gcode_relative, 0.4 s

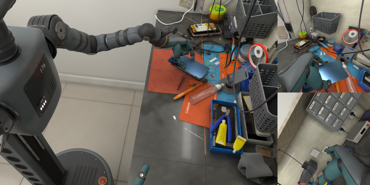R 456 -200 1025, 58 81 7, 81 -58 -9, 96, tips 15 -12 123, 21 106 124, 4 106 125, -13 107 122, -28 104 102. L 518 367 867, 55 -33 -77, -51 -86 1, 37, tips 16 -11 125, 15 -81 126, 6 -45 62, -10 -42 56, -22 -42 51. Camera 423 -359 1533, -9 62 -78, 99 15 0

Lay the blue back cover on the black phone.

T1 G91 G1 X0.1 Y0.4 Z0.0
T2 G91 G1 X17.1 Y65.2 Z3.1 A-0.3 B0.0 C-3.9 S22.4
